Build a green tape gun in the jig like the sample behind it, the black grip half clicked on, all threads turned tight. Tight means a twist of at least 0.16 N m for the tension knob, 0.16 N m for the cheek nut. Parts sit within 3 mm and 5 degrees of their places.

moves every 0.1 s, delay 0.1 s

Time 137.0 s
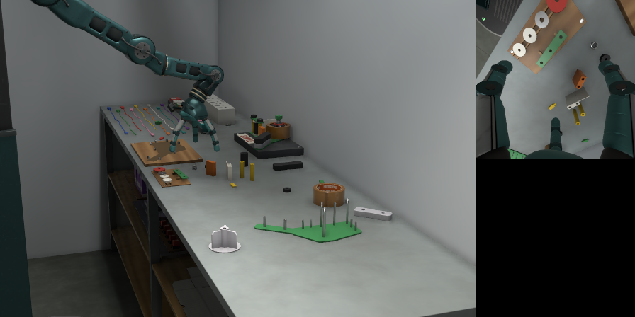C516 R463656826500600500584500554148t500416653i573542653m427542653e421573813

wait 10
B500500502
B500500507
B500500515
B500500523
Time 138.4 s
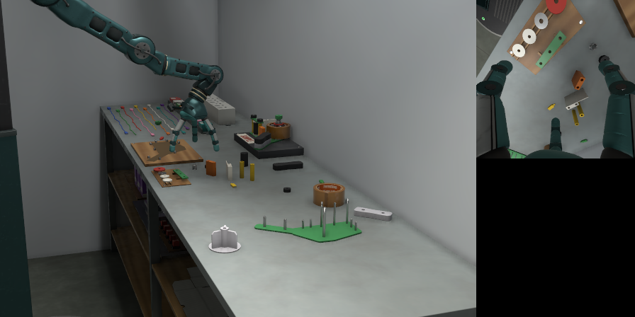C516 R462656828500600500583500556148t500416653i573542653m427542653e421573814

B500500531
R499500501 B500500538
B500500545
R499500501 B500500551
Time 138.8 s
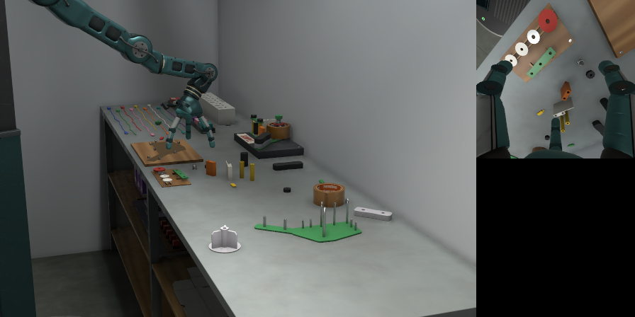C516 R456656841500600500577500564148t500416653i573542653m427542653e416574823

B500500557
R500500501 B500500562
B500500567
B500500572
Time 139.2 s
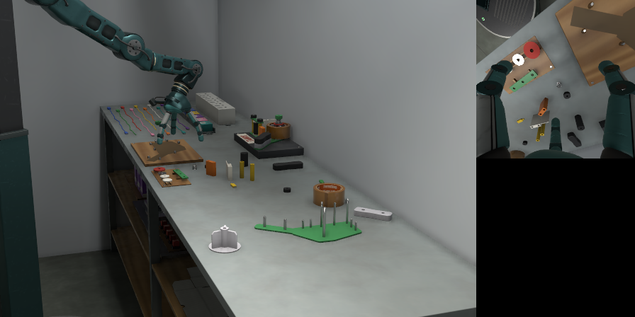C516 R442656861500600500564500577148t500416653i573542653m427542653e406573836

B500500576
B500500580
B500500582
R499500500 B500500585
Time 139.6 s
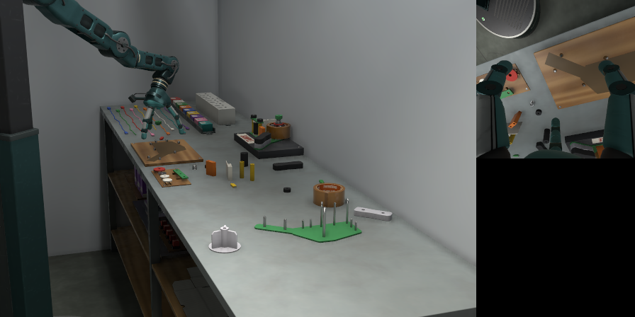C516 R420656882500600500545500589148t500416653i573542653m427542653e391573850

B500500586
B500500587
B500500588
B500500587
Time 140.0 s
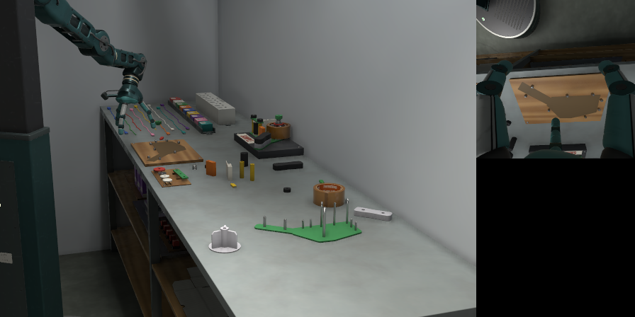C516 R390656899500600500521500598148t500416653i573542653m427542653e370573860

B500500586
B500500584
B500500581
B500500578
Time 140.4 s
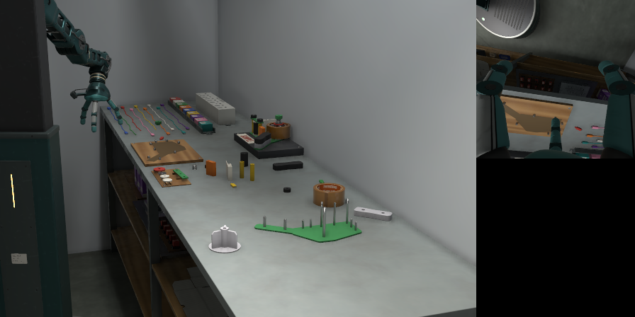C516 R358656908500600500497500600148t500416653i573542653m427542653e349573865

B500500574
B500500570
B500500564
B500500559
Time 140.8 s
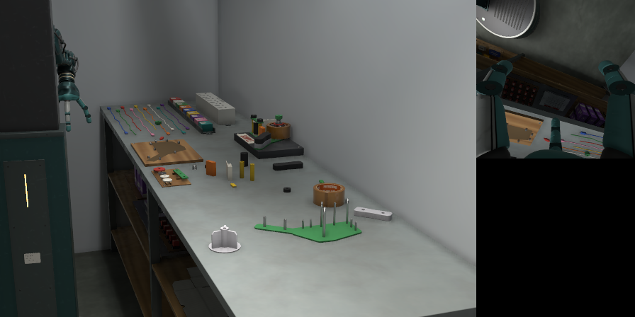C516 R331656909500600500476500597148t500416653i573542653m427542653e330573865

R501500500 B500500553
B500500547
B500500539
R501499500 B500500533
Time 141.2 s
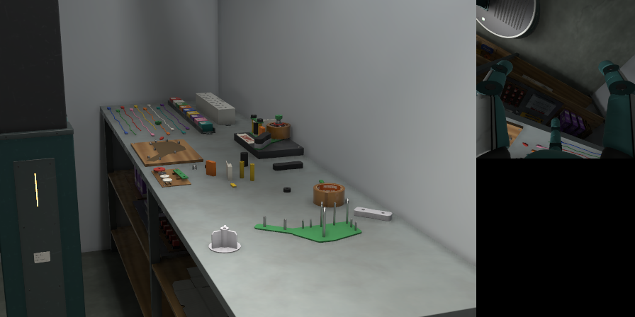C516 R312656907500600500463500593148t500416653i573542653m427542653e318573863

B500500526
R501500500 B500500518
R501500501 B500500510
R501500501
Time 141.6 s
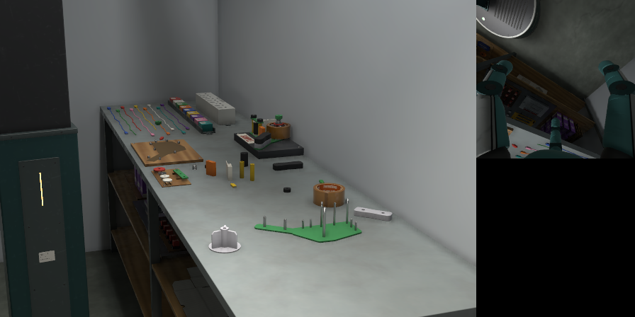C516 R305656905500600500458500591148t500416653i573542653m427542653e313574862

hold
hold
hold
hold
B499500500
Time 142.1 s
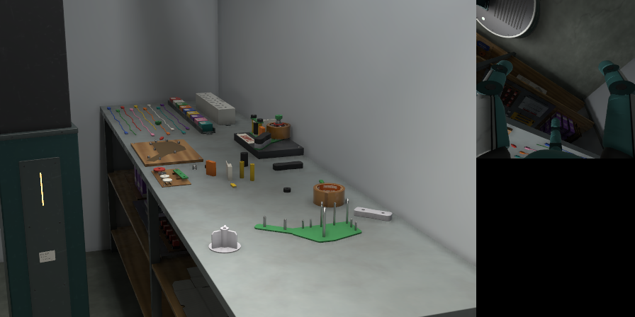C516 R305656905500600500458500591148t500416653i573542653m427542653e313573862

B494500500
B487500500
B478500500
B470500500
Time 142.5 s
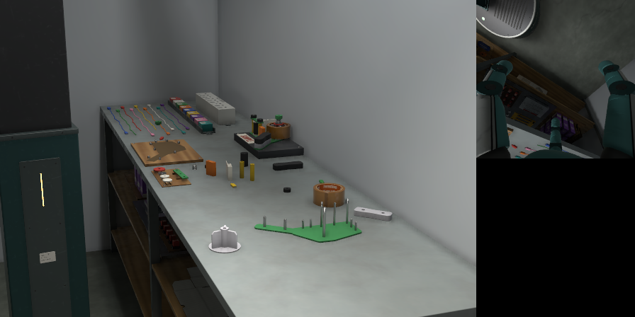C516 R306656903500600500458501591148t500416653i573542653m427542653e315573858

B462500500
B455500500
B449500500
B443500500
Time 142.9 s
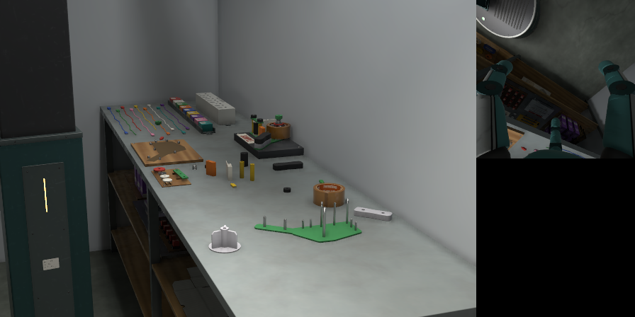C516 R314656887500600500458500591148t500416653i573542653m427542653e323573841

B439500500
B434500500
B431500499
B428500499
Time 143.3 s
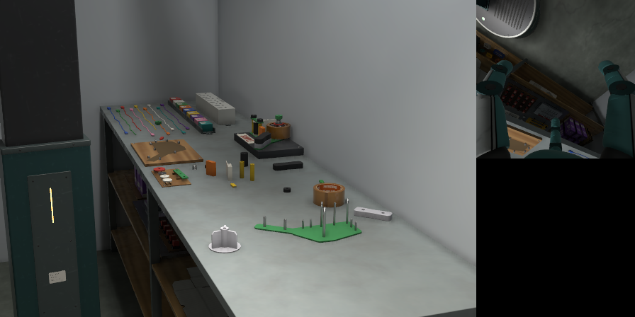C516 R325656863500600500458500591148t500416653i573542653m427542653e334573816

B427500499
B426500500
B426500500
B428500500
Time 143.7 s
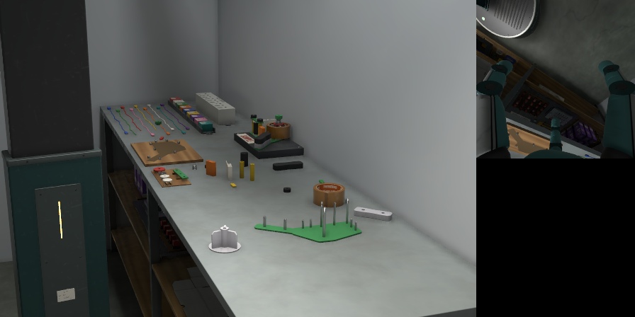C516 R338656835500600500458500591148t500416653i573542653m427542653e347573788

B430500500
B433500500
B437500499
B442500499
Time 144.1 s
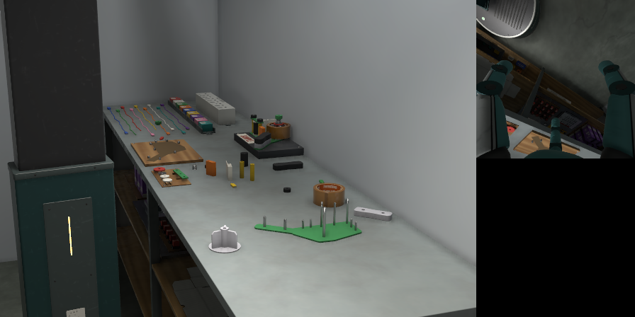C516 R351656809500600500458500591148t500416653i573542653m427542653e360573763

B448500500
B454500500
B461500500
B468500500
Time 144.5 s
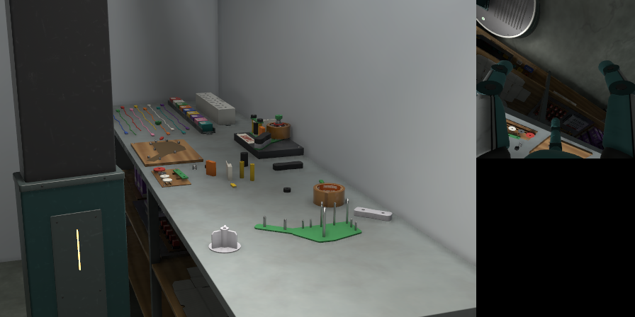C516 R360656789500600500458500591148t500416653i573542653m427542653e368573745

B476500500
B484500500
B492500500
B498500496
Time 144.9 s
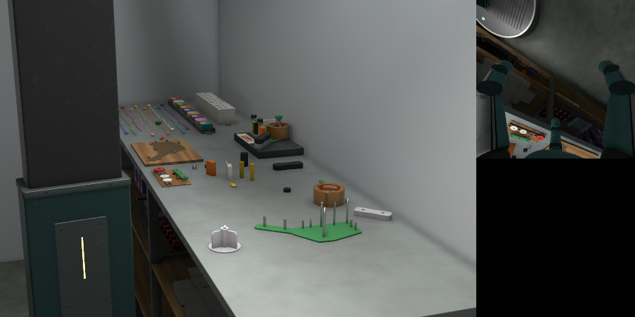C516 R364655781500600500458500591148t500416653i573542653m427542653e371573738

B502500488
B505500477
R501500501 B507500466
B509500455
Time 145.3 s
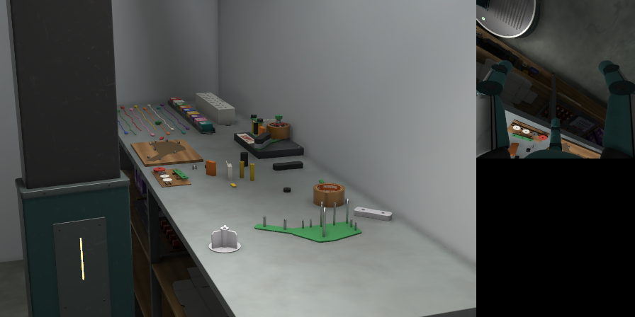C516 R369656784500600500462500592148t500416653i573542653m427542653e376573741

R502500500 B510500446
B511499438
R501500500 B513499431
B514499426
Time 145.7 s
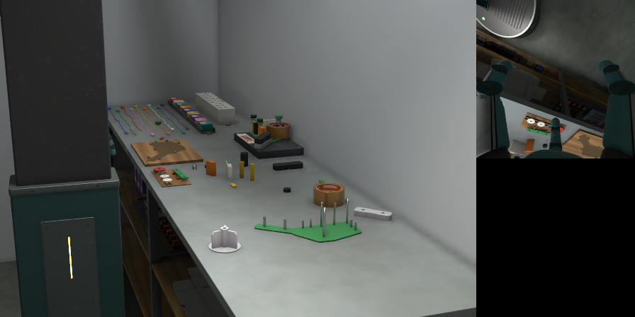C516 R390656790500600500477500597148t500416653i573542653m427542653e390573747

B515499423
B515499419
R501500500 B516499417
B515499418
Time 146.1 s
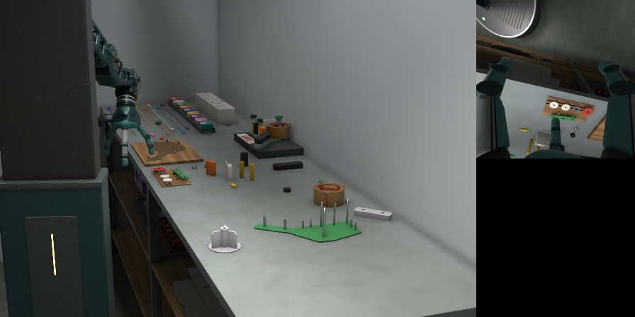C516 R419656795500600500500500600148t500416653i573542653m427542653e411573753

B515499420
B514499424
B514499428
R499500500 B512499435
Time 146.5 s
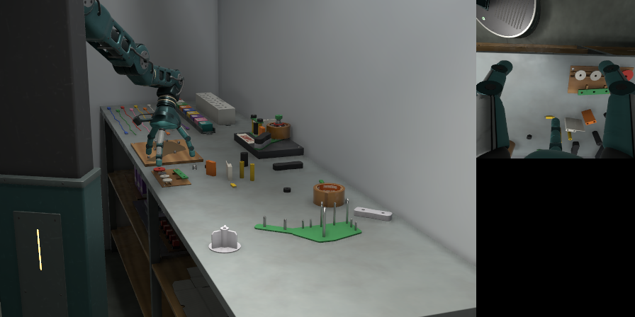C516 R450656792500600500523500597148t500416653i573542653m427542653e431573753

B511499443
B509499452
B508499461
R499500500 B505500472
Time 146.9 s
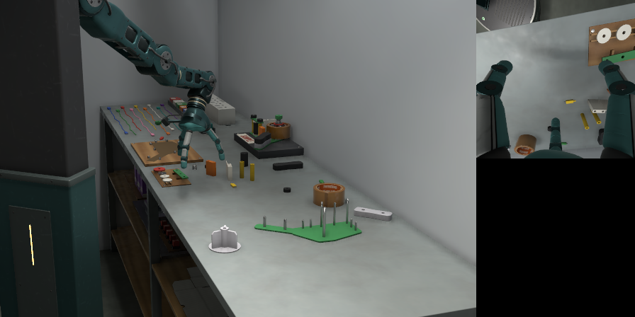C516 R470656785500600500538500592148t500416653i573542653m427542653e444573750

B503500483
R498499501
hold
hold
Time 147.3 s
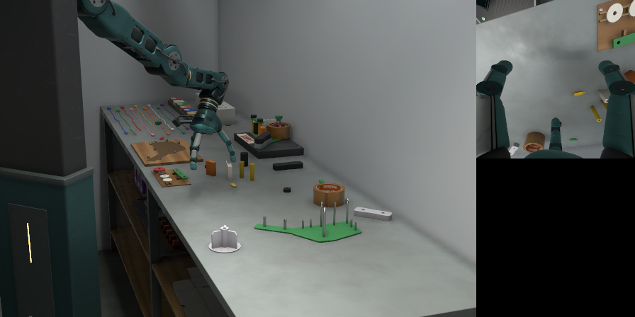C516 R475656783500600500542500591148t500416653i573542653m427542653e447573750

hold
hold
R501500500
R505499500500502498500t500506500i495497500m505497500
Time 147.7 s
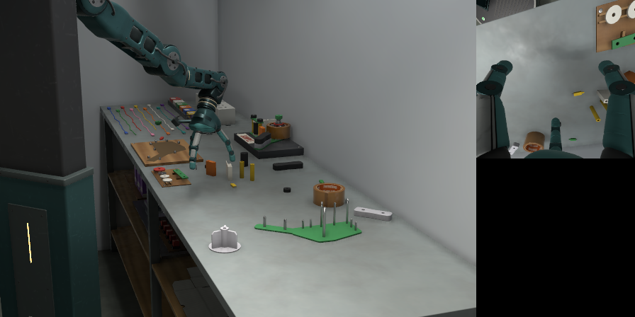C516 R475656784500600500542500591148t500416653i573542653m427542653e446573750

R510497500501505496500t500512500i490494500m510494500
R517494500501508494500t500511500i490494500m510494500
R524492499501512493500t500509500i491495500m509495500
R531489498502515490500t500506500i491495500m509495500
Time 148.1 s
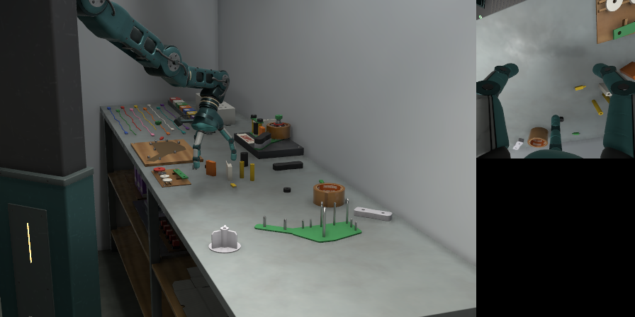C516 R480654784506600501550496587127t500428653i562536653m438536653e449572749

R536487496502518488500t500505500i491495500m509495500
R538485494502520487500t500505500i491495500m509495500
R540483492502521487500t500507500i491495500m509495500
R539483490502521488500t500508500i490494500m510494500
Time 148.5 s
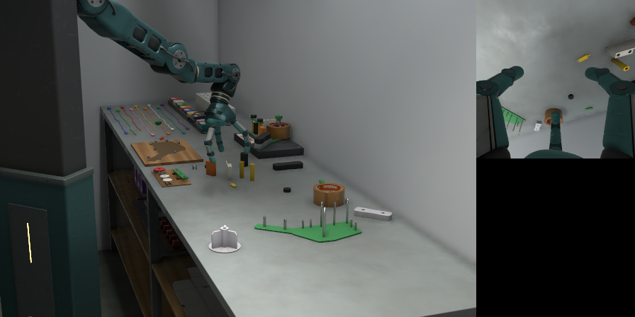C516 R496648782523597500569484570106t500435653i552530653m449530653e453571746

R538482488503521488500t500508500i490494500m510494500
R536481486503521488500t500508500i490494500m510494500
R535481484502521488500t500508500i490494500m510494500
R534480483502522489500t500508500i489494500m511494500
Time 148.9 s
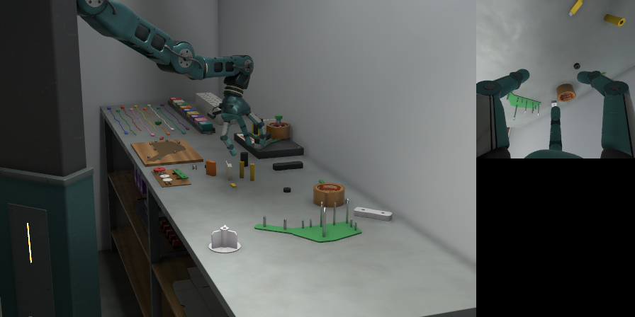C516 R512640776539592494583468545081t500446653i540523653m461523653e458570743

R532480482502522490500t500510500i489494500m511494500
R531480481503522490500t500512500i489494500m511493500
R529479479503522490500t500512500i489493500m511493500
R527480477503523490500t500513499i490494499m507496499
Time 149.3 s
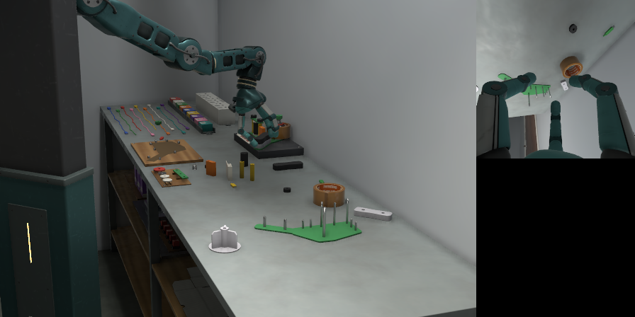C516 R526632768548586483587454516052t500459653i527515653m474515653e463567739

R526479477503522490500t500513499i494497499m506497499
R524479476503522491500t500513500i497498500m504498500
R523479475503523491500t500503499i495497498m505497498
R521480474503523491500t500512494i481489490m519489490
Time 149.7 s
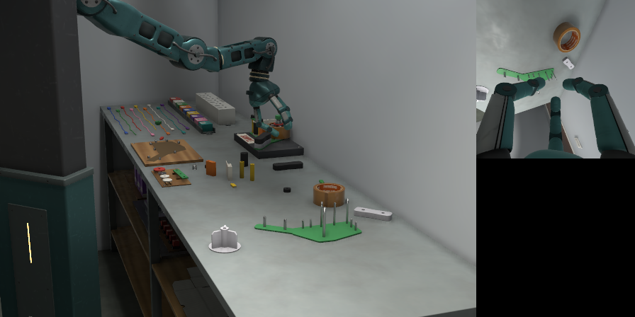C516 R537623758551580470581443486030t500475652i519511652m481511653e468566735

R519480473504523492500t500504500i500500501m500500501
R517480473504523492500t500508498i493496497m508496497
R516480474504523492500t500495503i509505504m491505504
R514481474505523493500t500499501i502501501m498501501
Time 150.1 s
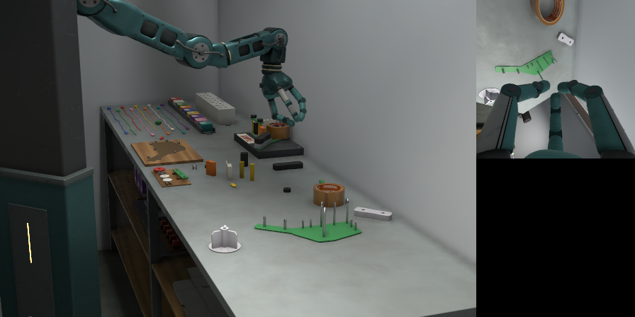C516 R545614747548576457564436457012t500482650i510506649m489506649e472564730

R513481474505523493500t500497502i508504503m493504503
R511481473505523493500t500500501
R510482473505523493500
R509482474506522494500
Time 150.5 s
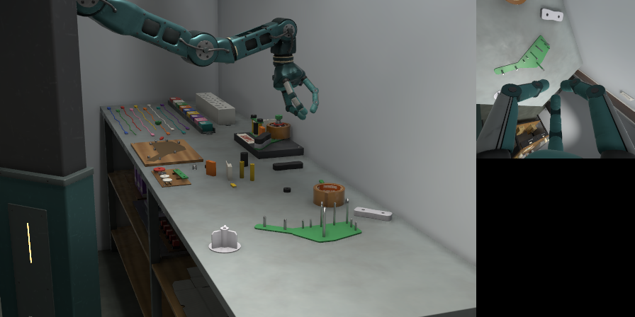C516 R550606735540576448539435435024t500479652i517510652m483510652e475562725

R508482475506522494500
R507483475506523494500
R506484476507523494500
R505483476507523494500
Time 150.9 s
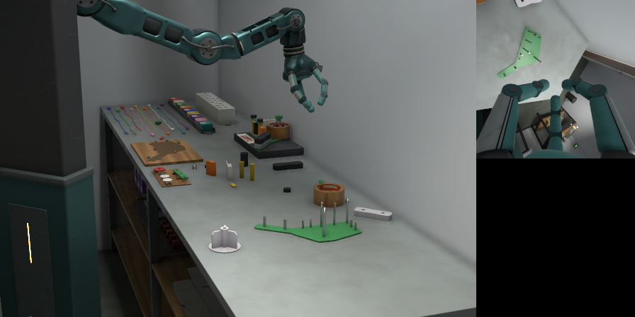C516 R553599724528578444509440421025t500479652i518510652m482510652e479560719

R504483476507522494500
R504484478508522494500
R504484479508522494500
R503484479508522494500
